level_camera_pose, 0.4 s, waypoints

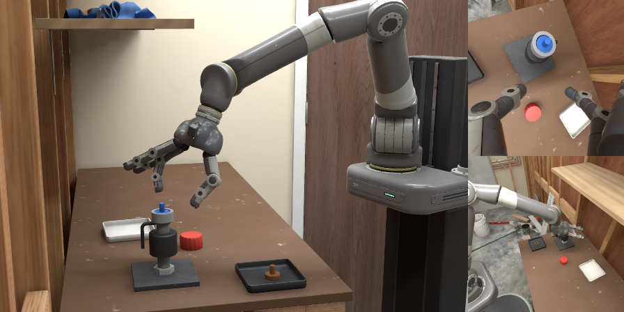R -130 374 1379, -37 90 -24, -91 -30 28, 70, tips 0 -48 176, 30 125 157, 0 46 178, -30 123 158. Base. Camera 547, 0 21 98, 100 0 0
R468593595463590476409470528070t500500500i500500500m500500500r500500500 B500500500

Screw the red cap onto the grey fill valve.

R471609610485598492402484492070r500501499
